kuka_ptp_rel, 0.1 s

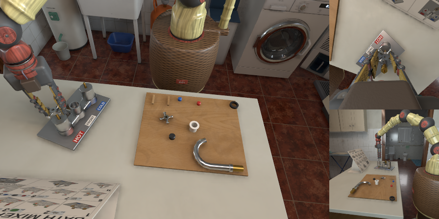R joints 38 32 21 65 0 63 -65, 584 -436 164, -2 2 -100, 45 -90 -2, 37. Torso joints 205. Camera 952 -96 686, -60 1 -80, -5 100 5

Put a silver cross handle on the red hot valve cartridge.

PTP_REL {A1 -0.03, A2 0.05, A3 0.10, A4 0.09, A5 -0.01, A6 -0.20, A7 0.23}
GRIP(25.1)
